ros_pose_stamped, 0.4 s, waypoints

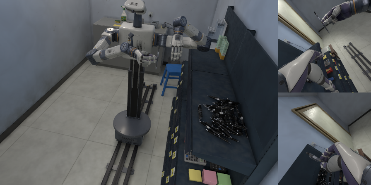R 631 193 1406, 5 100 -1, 100 -5 -5, 5, tips 13 34 125, 23 54 126, 6 55 125, -10 43 57, -22 41 52. L 431 302 1349, 0 0 -100, -100 0 0, 96, tips 15 12 123, 21 -106 124, 4 -106 125, -13 -107 122, -28 -104 102. Base. Camera 1671 207 1890, -81 -7 -58, -14 99 6
right_pose: {position: {x: 0.6307, y: 0.1927, z: 1.4062}, orientation: {x: -0.525, y: -0.476, z: -0.500, w: 0.497}}
right_gripper: {position: 0.0052}
right_thumb: {thumb_x: 0.0125, thumb_y: 0.0342, thumb_z: 0.1250}
right_index: {index_x: 0.0233, index_y: 0.0541, index_z: 0.1256}
right_middle: {middle_x: 0.0061, middle_y: 0.0547, middle_z: 0.1252}
right_ring: {ring_x: -0.0097, ring_y: 0.0428, ring_z: 0.0572}
right_little: {little_x: -0.0220, little_y: 0.0415, little_z: 0.0521}
left_pose: {position: {x: 0.4309, y: 0.3022, z: 1.3489}, orientation: {x: 0.708, y: -0.707, z: 0.002, w: 0.000}}
left_gripper: {position: 0.0960}
left_thumb: {thumb_x: 0.0150, thumb_y: 0.0120, thumb_z: 0.1231}
left_index: {index_x: 0.0211, index_y: -0.1056, index_z: 0.1242}
left_middle: {middle_x: 0.0040, middle_y: -0.1062, middle_z: 0.1253}
left_ring: {ring_x: -0.0125, ring_y: -0.1069, ring_z: 0.1215}
left_little: {little_x: -0.0281, little_y: -0.1044, little_z: 0.1022}
base: {forward: 0.0000, left: 0.0000, turn_left: 0.000}

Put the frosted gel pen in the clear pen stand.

right_pose: {position: {x: 0.6297, y: 0.1913, z: 1.4068}, orientation: {x: -0.526, y: -0.476, z: -0.500, w: 0.497}}
right_gripper: {position: 0.0000}
right_thumb: {thumb_x: 0.0142, thumb_y: 0.0448, thumb_z: 0.1222}
right_index: {index_x: 0.0224, index_y: 0.0496, index_z: 0.1241}
right_middle: {middle_x: 0.0054, middle_y: 0.0494, middle_z: 0.1223}
right_ring: {ring_x: -0.0098, ring_y: 0.0428, ring_z: 0.0572}
right_little: {little_x: -0.0212, little_y: 0.0410, little_z: 0.0515}
left_pose: {position: {x: 0.4301, y: 0.3011, z: 1.3495}, orientation: {x: 0.708, y: -0.707, z: 0.001, w: 0.000}}
base: {forward: -0.0643, left: 0.0069, turn_left: 0.262}
